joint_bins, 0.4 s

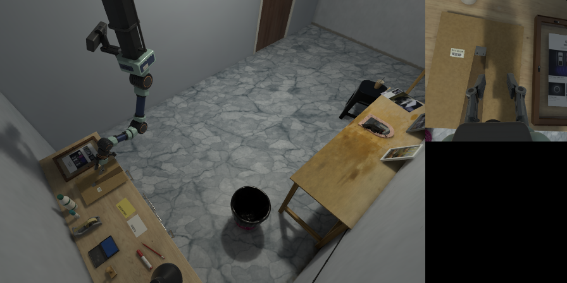R joints -85 20 98 -13 -88 8, 102 545 874, 26 46 -85, 94 -31 12, 43. Torso joints 245. Base. Camera -958 984 2248, 25 -56 -79, -92 -40 -1

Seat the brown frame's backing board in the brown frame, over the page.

116 139 104 128 133 175 125 128 128 128 128
